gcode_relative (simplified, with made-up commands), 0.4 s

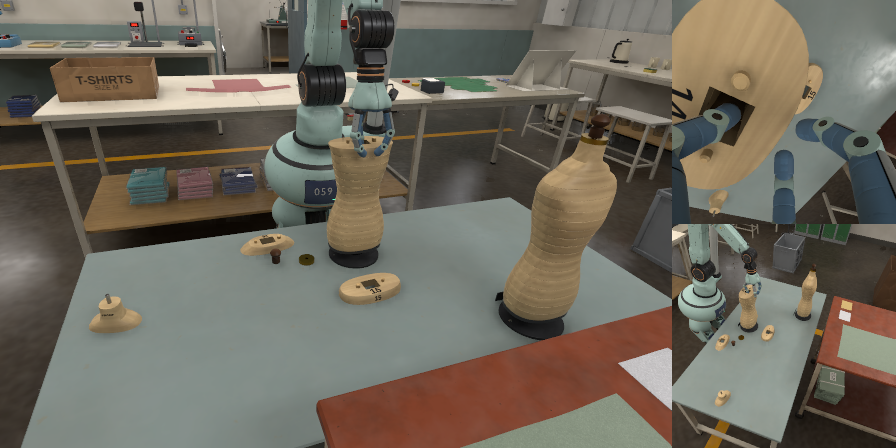R 334 10 325, 12 0 -99, 99 1 12, 43, tips 0 -49 146, 17 10 147, -17 10 146. Base. Camera 1167 -352 635, -82 28 -49, 31 95 3

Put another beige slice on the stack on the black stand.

G91 G1 X1.0 Y0.2 Z12.0 A0.0 B0.0 C0.0 S44.0
